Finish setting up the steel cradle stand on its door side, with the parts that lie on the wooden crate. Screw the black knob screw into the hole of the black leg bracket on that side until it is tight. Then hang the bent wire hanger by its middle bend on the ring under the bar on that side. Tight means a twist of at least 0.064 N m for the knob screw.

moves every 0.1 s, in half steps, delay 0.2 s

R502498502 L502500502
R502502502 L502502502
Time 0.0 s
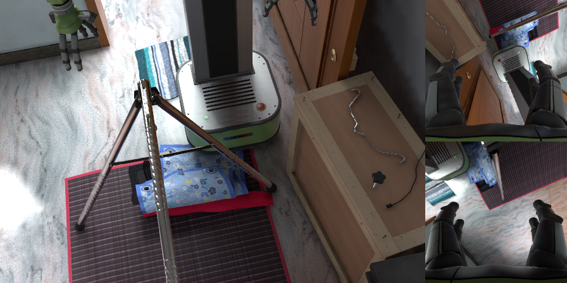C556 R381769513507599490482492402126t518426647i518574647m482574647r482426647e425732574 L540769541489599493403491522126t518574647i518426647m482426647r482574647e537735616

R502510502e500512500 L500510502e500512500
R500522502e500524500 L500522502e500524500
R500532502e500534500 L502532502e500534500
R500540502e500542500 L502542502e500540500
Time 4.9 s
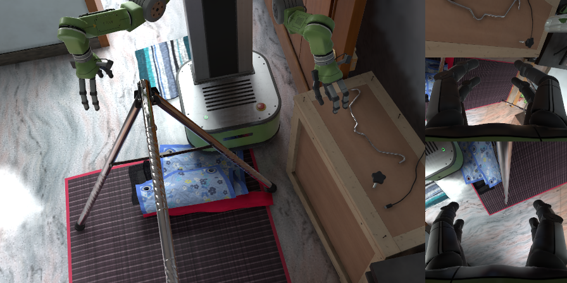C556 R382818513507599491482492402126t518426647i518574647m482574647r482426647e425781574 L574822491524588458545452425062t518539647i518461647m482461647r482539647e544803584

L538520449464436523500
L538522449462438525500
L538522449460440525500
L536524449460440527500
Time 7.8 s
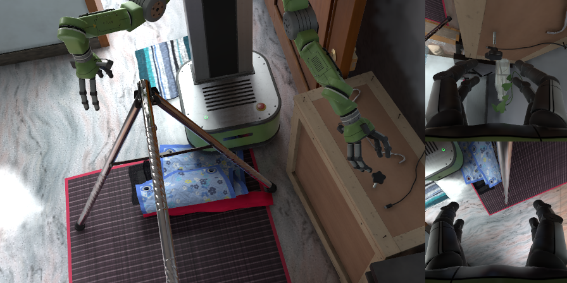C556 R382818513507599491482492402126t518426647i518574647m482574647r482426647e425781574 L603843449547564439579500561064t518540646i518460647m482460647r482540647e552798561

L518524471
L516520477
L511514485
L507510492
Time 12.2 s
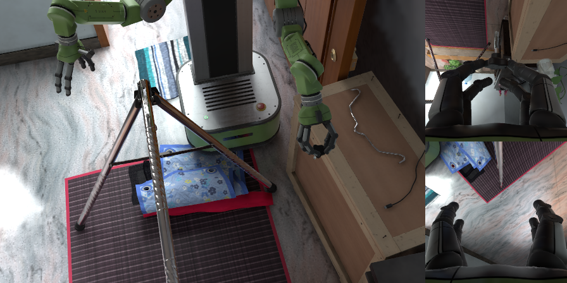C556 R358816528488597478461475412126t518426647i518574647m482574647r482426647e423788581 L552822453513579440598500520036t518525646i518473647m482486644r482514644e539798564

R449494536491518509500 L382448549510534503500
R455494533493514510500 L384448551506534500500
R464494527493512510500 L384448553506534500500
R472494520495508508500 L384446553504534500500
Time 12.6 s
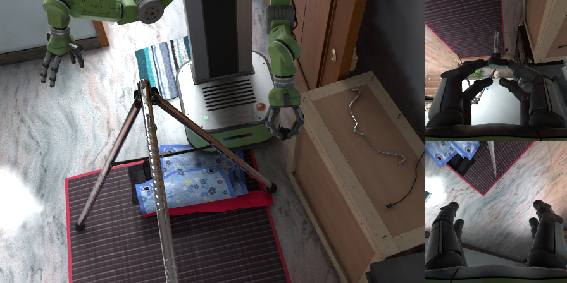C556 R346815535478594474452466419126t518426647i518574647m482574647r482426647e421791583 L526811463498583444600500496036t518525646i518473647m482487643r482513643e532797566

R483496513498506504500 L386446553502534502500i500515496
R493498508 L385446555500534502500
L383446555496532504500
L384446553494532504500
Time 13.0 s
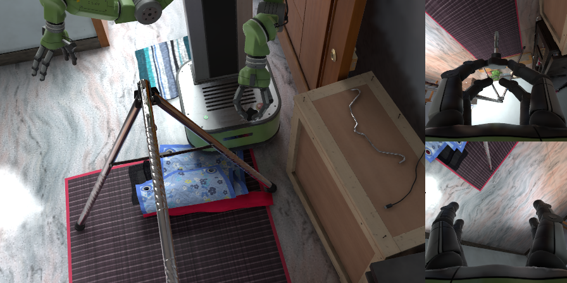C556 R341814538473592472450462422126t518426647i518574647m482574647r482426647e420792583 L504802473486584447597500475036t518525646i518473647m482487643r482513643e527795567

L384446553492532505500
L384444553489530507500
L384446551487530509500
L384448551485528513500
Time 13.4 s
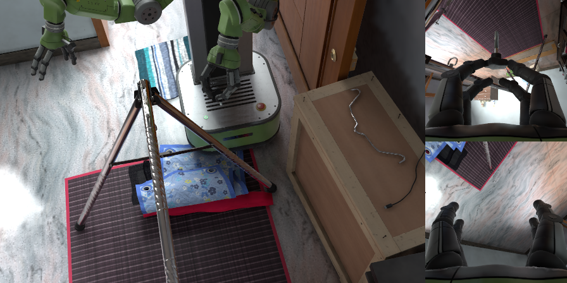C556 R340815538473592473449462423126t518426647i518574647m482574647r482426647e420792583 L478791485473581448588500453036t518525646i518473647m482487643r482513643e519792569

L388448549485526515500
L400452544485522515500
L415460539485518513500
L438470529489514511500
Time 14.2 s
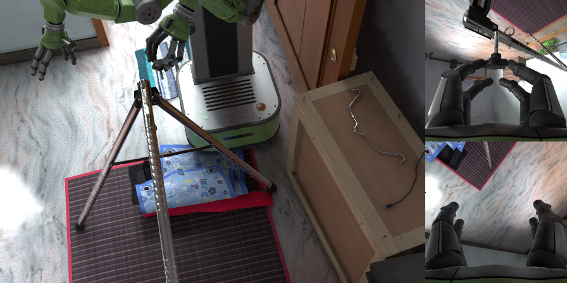C556 R340815538473592473449462423126t518426647i518574647m482574647r482426647e420792583 L438773501446565447570500429036t518525646i518473647m482487643r482513643e505790573

hold
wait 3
R502496502
hold
hold
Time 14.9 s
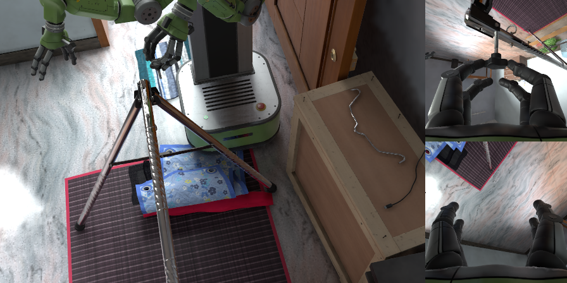C556 R341814538473592473449462423126t518426647i518574647m482574647r482426647e420792583 L437772501445565447570500428036t518525646i518473647m482487643r482513643e505790573

hold
L494502504
L484506503498500500500
L470510502
L460514503496500500500
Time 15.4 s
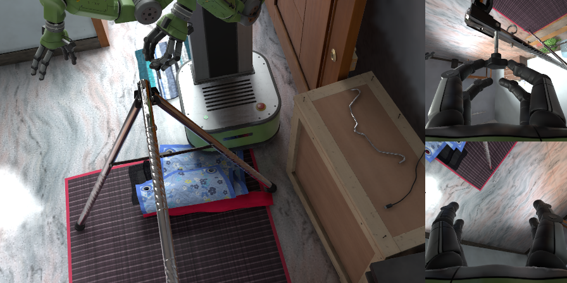C556 R341814538473592473449462423126t518426647i518574647m482574647r482426647e420792583 L436773501445565447570500428036t518525646i518473647m482487643r482513643e504790573

L452520502496500500500
L450524502496500500500
L460522503
L472520504498500500500
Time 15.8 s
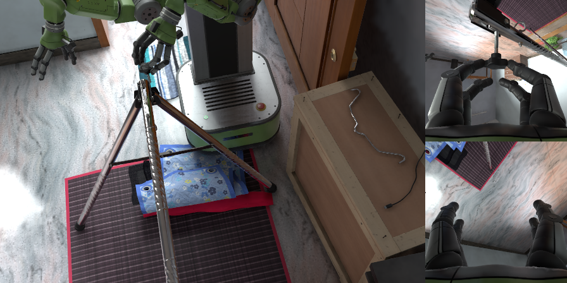C556 R341814538473592473449462423126t518426647i518574647m482574647r482426647e420792583 L427777501446564445570498428036t518525646i518473647m482487643r482513643e501790574

L484512503
L494508504
hold
L502500502
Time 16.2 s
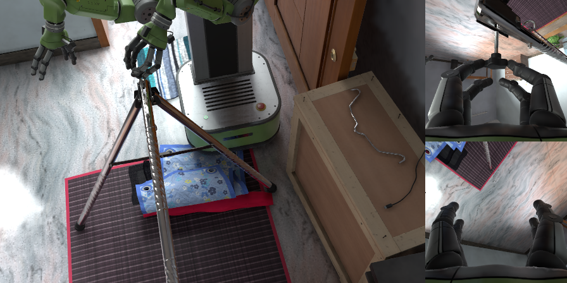C556 R341814538473592473449462423126t518426647i518574647m482574647r482426647e420792584 L421781501446564445570497428036t518525646i518473647m482487643r482513643e499791576

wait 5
L504496504
hold
hold
hold
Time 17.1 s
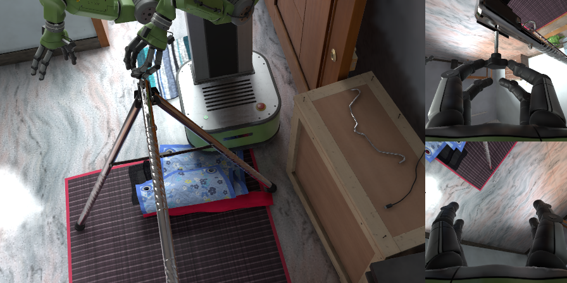C556 R341814538473592473449462423126t518426647i518574647m482574647r482426647e420792583 L421781501446563445570497428036t518525646i518473647m482487643r482513643e499791576

L502502502
L504504502
L504506502
L504506504
L504508504
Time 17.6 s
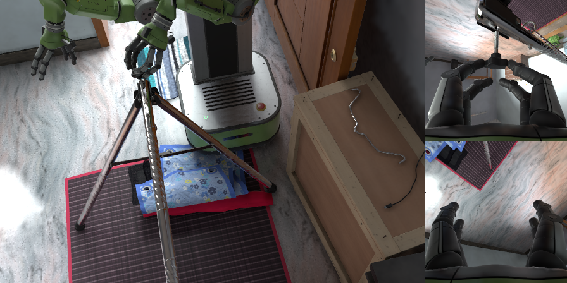C556 R341814538473592473449462422126t518426647i518574647m482574647r482426647e420792583 L422782502446563445570497428036t518525646i518473647m482487643r482513643e499792576

L504508502
L502506502
L502504502
hold
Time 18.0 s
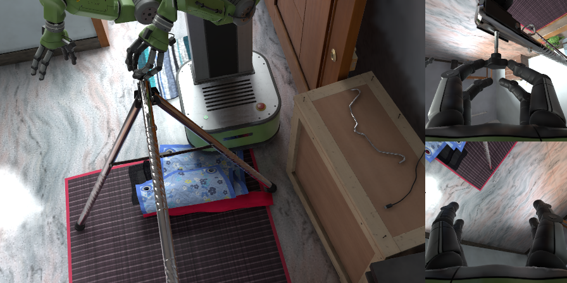C556 R341814538473592473449462423126t518426647i518574647m482574647r482426647e420792583 L422784502446563445570497428036t518525646i518473647m482487643r482513643e500793577

hold
hold
L502500502
L502504502
L502510502
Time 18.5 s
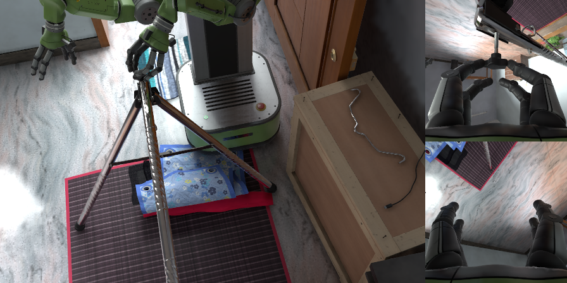C556 R341814538473592473449462423126t518426647i518574647m482574647r482426647e420792583 L422784502446563445570497428036t518525646i518473647m482487643r482513643e500793577

L502516502
L502520500
L500520500
L500518502
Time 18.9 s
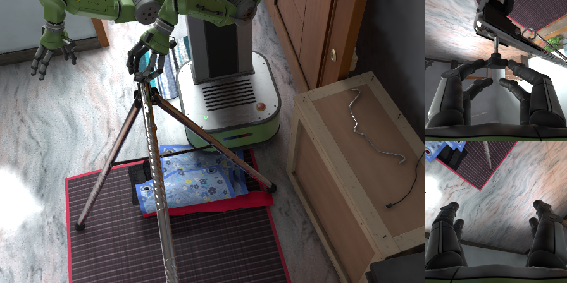C556 R341814538473592473449462423126t518426647i518574647m482574647r482426647e420792583 L422788502446563445570497428036t518525646i518473647m482487643r482513643e501795578

L502516502
L502512502
L502508500
hold
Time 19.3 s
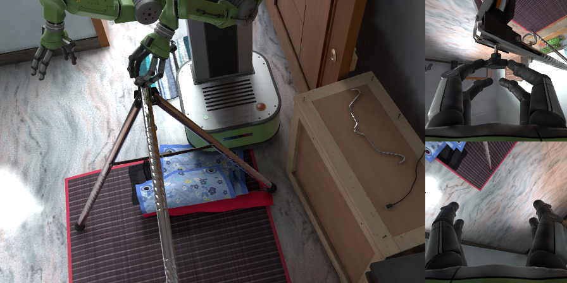C556 R341814538473592473449462423126t518426647i518574647m482574647r482426647e420792583 L422792501446563445570497428036t518525646i518473647m482487643r482513643e502796579

L502500502
hold
hold
Lt500495499i500508498
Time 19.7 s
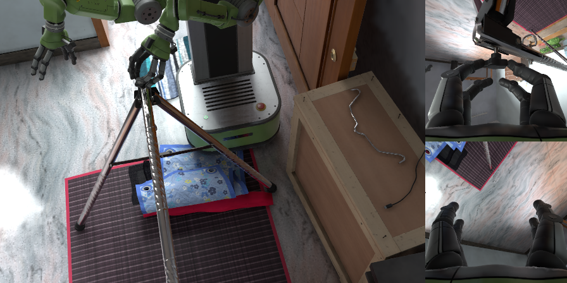C556 R341814538473592473449462423126t518426647i518574647m482574647r482426647e420792583 L422792501446563445570497428037t518526647i518473647m482487643r482513643e503796579

Lt500499500i500501500
Lt500501500i500499500m500499500r500501500
Lt500501500i500498500m500498500r500502500
Lt500502500i500498500m500497500r500503500
Lt500503500i500498500m500496501r500504501
Lt500509500i500493500m500485502r500515502
Lt500507500i500492500m500483503r500516503
Lt500504500i500495500m500486502r500514502
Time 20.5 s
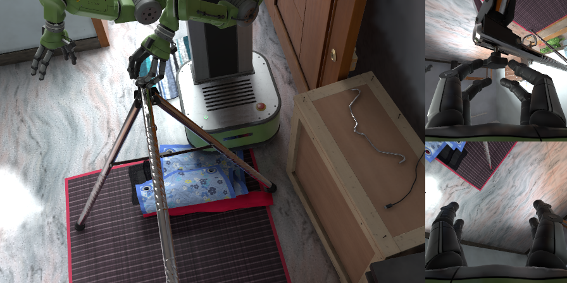C556 R341814538473592473449462423126t518426647i518574647m482574647r482426647e420792583 L422792501446563445570497428044t518530647i518469647m482483644r482517643e503796579

Li500499500m500492502
Li500501500m500496501r500504501
Lr500503501
L502494502
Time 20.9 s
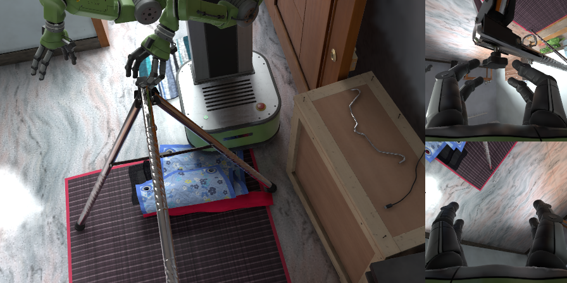C556 R341814538473592473449462423126t518426647i518574647m482574647r482426647e420792583 L422792501446563445570497428055t518535647i518464647m482466647r482533646e503796579

L502488502m500499500
L502478502502498500500
L502470502508494499500
L500466502518486499500t500498499i500503499m500503499r500497499
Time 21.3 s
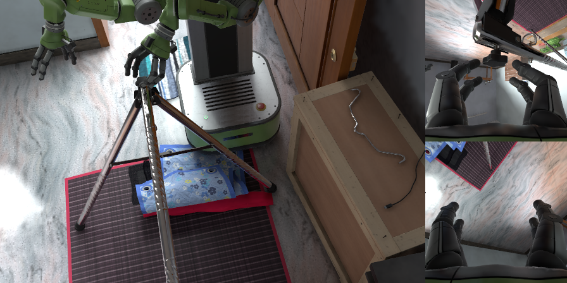C556 R341814538473592473449462423126t518426647i518574647m482574647r482426647e420792583 L422791501446564445570497428055t518535647i518464647m482466647r482535647e502796579

L498468502532474500500t500494499i500509499m500509499r500491499
L500478502546458504500t500499500i500502500m500502500r500498500
L500488502558442505500m500498500r500501500
L500496502562430507500
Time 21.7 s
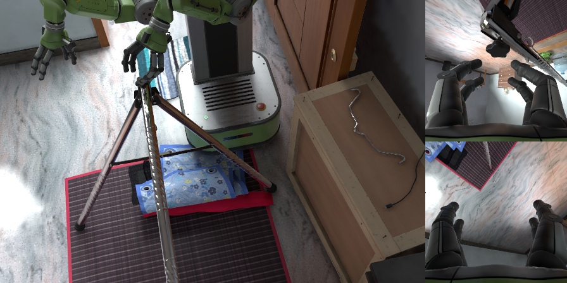C556 R341814538473592473449462423126t518426647i518574647m482574647r482426647e420792583 L422785501455575451582513444046t518531646i518470646m482471646r482530646e495786572

L500500502560422509500m500498500r500502500
L500502502554416508500
L500502502548412508500
L502502502542410505500
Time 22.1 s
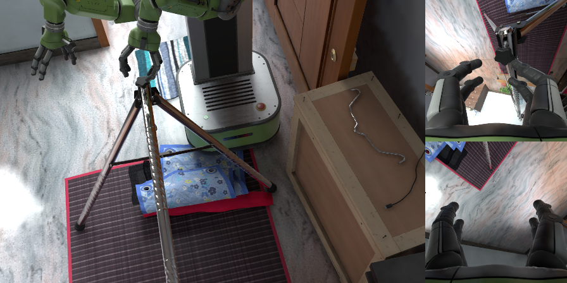C556 R341814538473592473449462423126t518426647i518574647m482574647r482426647e420792584 L422785502471590466596530497050t518533646i518467647m482467646r482532646e488775566

L502504502538408503500
L502504502534406501500
L502504502530404498500
L502502502524410496500
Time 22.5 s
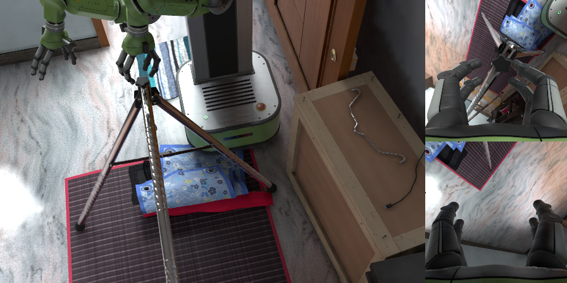C556 R341814538473592473449462423126t518426647i518574647m482574647r482426647e421792584 L422787502489598483566520572050t518533646i518467647m482467646r482533646e481760559

L502502504518422495500
L502502504512440495500
L502500502508458497500
L502498502504476498500
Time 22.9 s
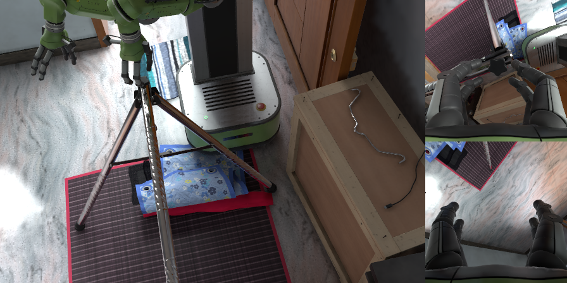C556 R341814538473592473449462423126t518426647i518574647m482574647r482426647e421792584 L422788503499600495516505599050t518533646i518467647m482467646r482533646e477750556

hold
hold
hold
L504504502t500499500i500501500m500501500r500499500
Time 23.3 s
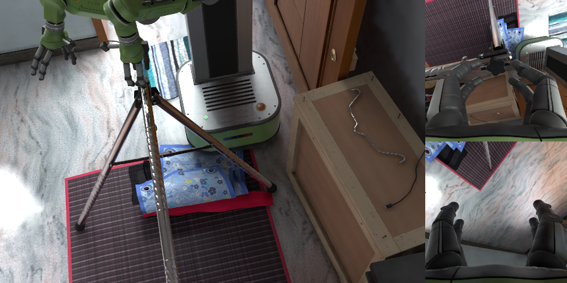C556 R341814538473592473449462423126t518426647i518574647m482574647r482426647e421792584 L422788503501600497505503600050t518533646i518467647m482467646r482533646e477748555

L504514502t500496499i500507499m500506499r500494499
L504524504t500498500i500502500m500502500r500498500
L502528504t500498500i500503500m500502500r500498500
L502526504t500495499i500507498m500507499r500493499
L502516504t500496500i500503500m500503500r500497500
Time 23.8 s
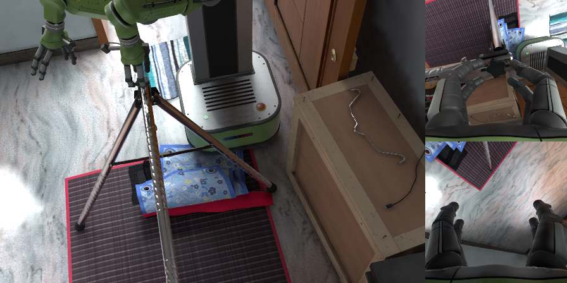C556 R341814538473592473449462422126t518426647i518574647m482574647r482426647e420792584 L423792503501600497505503600044t518531646i518471646m482470646r482530646e477751555

L504508504t500492501i500506501m500507501r500493501
Lt500490501i500508501m500509501r500491501
L504498502t500499500i500502500m500502500r500498500
Lt500496499i500508498m500508498r500493498
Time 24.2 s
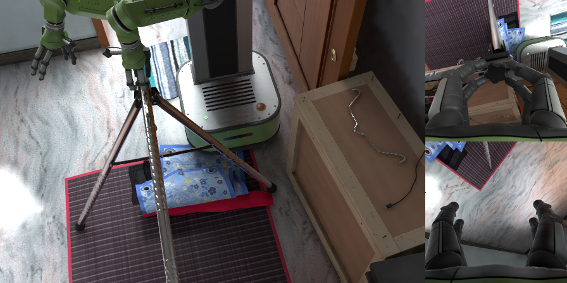C556 R341814538473592473449462423126t518426647i518574647m482574647r482426647e420792584 L422796503501600497505503600032t518524647i518476647m482476646r482524646e477753556

Lt500496498i500508497m500509497r500491497
Lt500496499i500507498m500508498r500493498
L502498504t500496498i500506498m500508497r500492497
L502500504500506500500
L502500504500546498500t500497499
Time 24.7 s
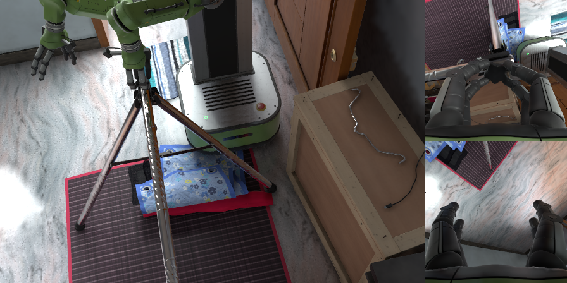C556 R341814538473592473449462422126t518426647i518574647m482574647r482426647e421792584 L423796503501600497505503600022t519520646i518482646m482479646r482520646e477753556

L502498504500588498500
L502498502500608498500t500497499i500507498m500508498r500492498
L502498502500612496500t500495498i500508497m500510497r500490497
L502498502500614496500t500494498i500509497m500511497r500489497
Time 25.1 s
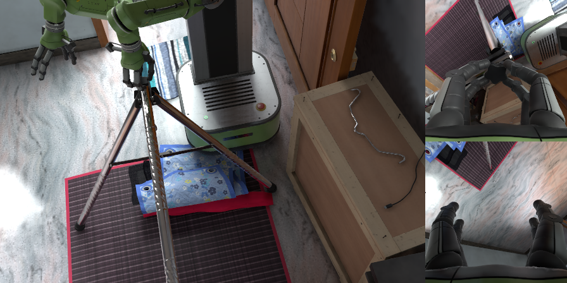C556 R341814538473592473449462422126t518426647i518574647m482574647r482426647e421792584 L422796503500600497546503589022t519520646i518482645m482480646r482520646e477753556

L502498504500614496500r500487496
L504498502500612496500
R502498502 L502498502500612496500
L502498502500612496500
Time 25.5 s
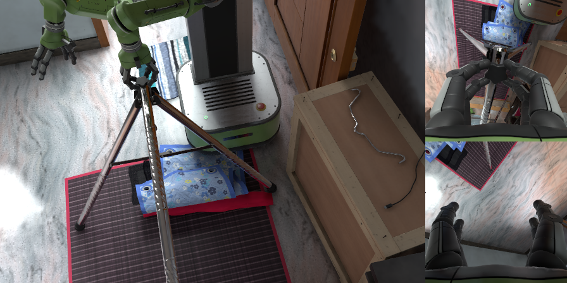C556 R341814538473592473449462423126t518426647i518574647m482574647r482426647e420792584 L423796503500600497599500515021t519520645i518483645m482481646r482520646e478751556

L502498502500612496500
L502498502500614496500
L502498502500614496500
L500498504502612496500
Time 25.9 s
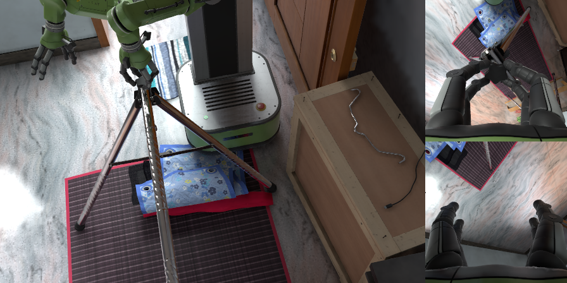C556 R341814539473592473449462422126t518426647i518574647m482574647r482426647e421792584 L423796503501600496578497437021t519520646i518483645m482481646r482520646e478748556

Re498502500 L500498504502612496500e502472502
L500498504500612498500
L500498504500614498500
L500498504500614496500e498490500
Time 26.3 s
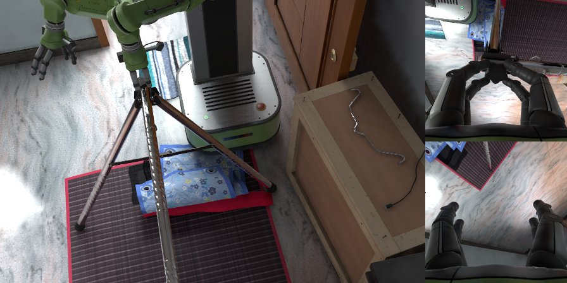C556 R341814538473592473449462422126t518426647i518574647m482574647r482426647e420792583 L423796503500600497506497400021t519520646i518483645m482481646r482520646e479744557

Re504496502 L500498504500612496500e496500498
L500498504500612498500
L500498504500614498500e498496502
L500498504500614496500e498500500
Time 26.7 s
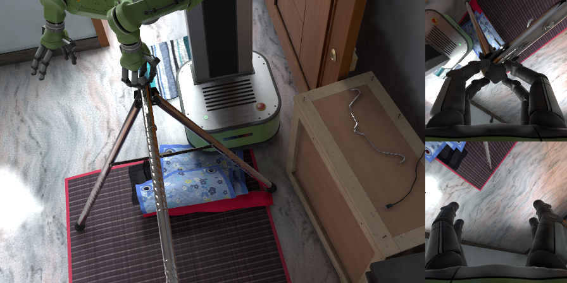C556 R341814539473592473449462423126t518426647i518574647m482574647r482426647e420792584 L423796502501600497430498429021t519519645i518482645m482481646r482519646e479743557

Re504496502 L498498504500612496500
L500500506500612498500e498502500
L500500506500612498500e498508500
L500498504500612496500i501511497m501512496e498506498
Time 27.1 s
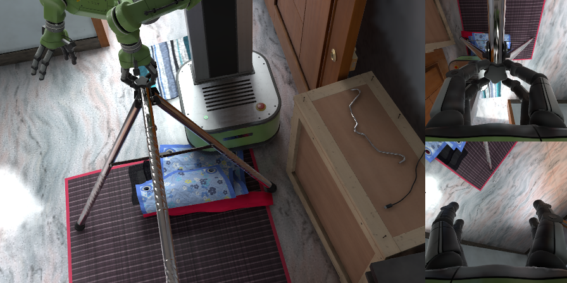C556 R341814538473592473449462423126t518426647i518574647m482574647r482426647e421791584 L423796502501600497400501504021t519519645i518482646m482480646r482519646e479742557

L500498504502614496500e498500498
L502500504502614498500
L502498504500604498500
L502498504500566498500
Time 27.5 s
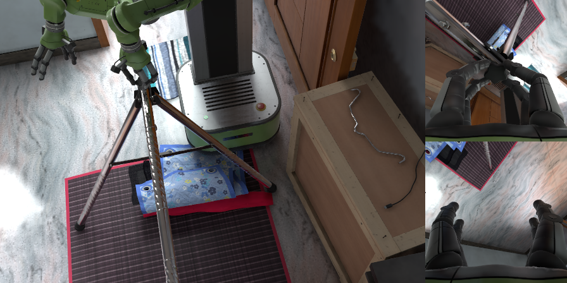C556 R341814539473592473449462422126t518426647i518574647m482574647r482426647e420792584 L423796503501600497428503570021t519519645i518482646m482480646r482519646e479743557

hold
L502498502500504500500
hold
hold
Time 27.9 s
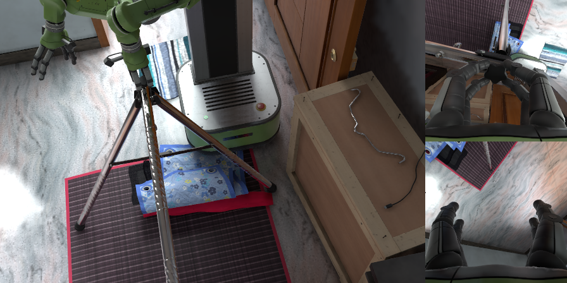C556 R341814539473592473449462422126t518426647i518574647m482574647r482426647e420792584 L423796503501600497461503592021t519519645i518482646m482480646r482519646e479741557

Lt499498500i501506498m501507498r501493498
Lt500499499i500502499m500502499r500498499
Lt500500499i500499500m500499500r500501500
Lt500501500i500499500m500499500
Lt500502500i500498500m500498500r500501500
Lt500502500i500498500m500498500r500502500
Lt500506500i500492500m500494500r500506500
Lt500505501i500492500m500494500r500508500
Lt500504501r500506500
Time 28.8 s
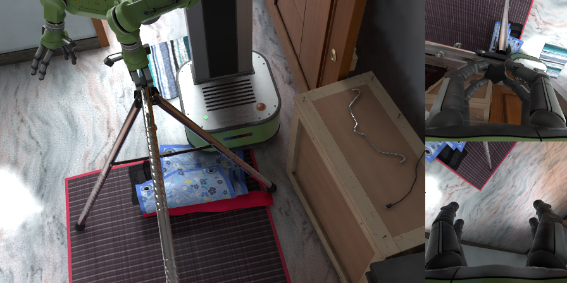C556 R341814539473592473449462423126t518426647i518574647m482574647r482426647e420792584 L423796503501600497461503592026t519522645i518480646m482477646r482522646e479741557

Lt500502500r500503500
L502500504500492500500t499502500
L502500504500452502500
L502498502500408504500
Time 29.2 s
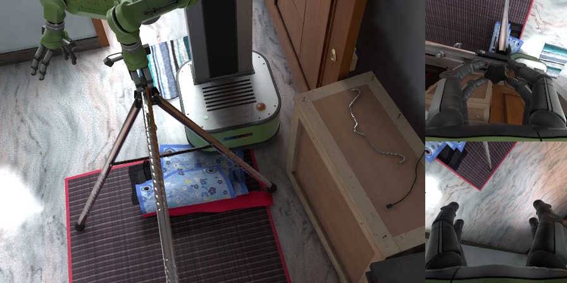C556 R341814539473592473449462422126t518426647i518574647m482574647r482426647e420792584 L423796503501600497460503592039t519527646i518472646m482472646r482529646e479741557

L504498502500386504500
L502498502498382504500
L502498504498382504500
L502498504500382504500
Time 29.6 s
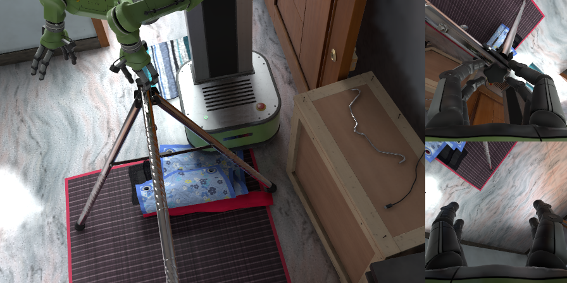C556 R341814539473592473449462422126t518426647i518574647m482574647r482426647e420792584 L422796503500600497412502548041t518528646i518472646m482472646r482529646e479745557

L504498504500382504500
L502498502500382504500
L502500504500382504500
L502498502500382504500
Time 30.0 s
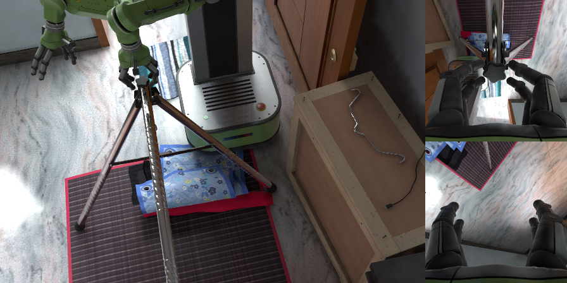C556 R341814539473592473449462423126t518426647i518574647m482574647r482426647e420792584 L422796503500600497403499474041t518528646i518472646m482472646r482529646e478749556

L502498504500382502500
L502496502500382502500
L502498504500382504500
L504498502498380504500
